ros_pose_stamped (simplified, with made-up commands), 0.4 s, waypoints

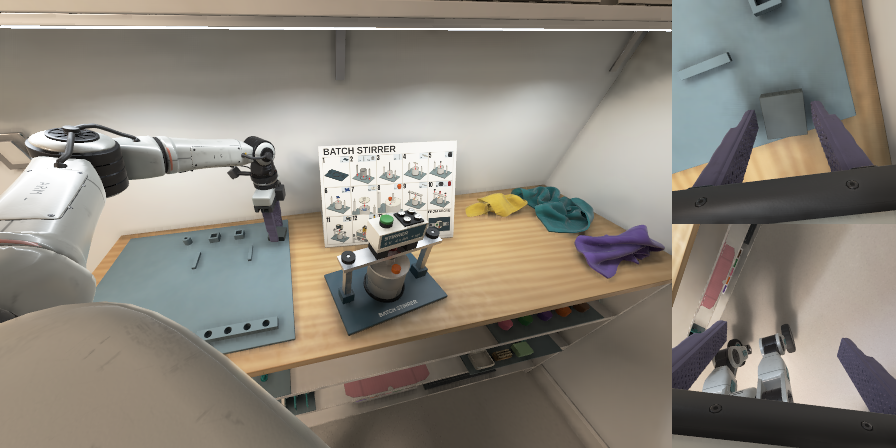R 360 -280 1129, 0 0 -100, -43 -90 0, 128. L 487 497 883, 0 0 -100, 84 55 0, 62. Base. Head 33 40. Camera 141 46 1358, 64 42 -64, 54 -84 0
right_pose: {position: {x: 0.3603, y: -0.2802, z: 1.1289}, orientation: {x: -0.976, y: 0.219, z: 0.000, w: 0.000}}
right_gripper: {position: 0.1280}
left_pose: {position: {x: 0.4871, y: 0.4972, z: 0.8833}, orientation: {x: -0.476, y: -0.879, z: 0.000, w: 0.002}}
left_gripper: {position: 0.0621}
base: {forward: 0.0000, left: 0.0000, turn_left: 0.000}
head: {pan: 0.575, tilt: 0.698}

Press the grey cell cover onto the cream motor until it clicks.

right_pose: {position: {x: 0.3604, y: -0.2803, z: 1.1288}, orientation: {x: -0.976, y: 0.219, z: 0.000, w: 0.000}}
left_pose: {position: {x: 0.4873, y: 0.4970, z: 0.8728}, orientation: {x: -0.477, y: -0.879, z: -0.001, w: 0.001}}
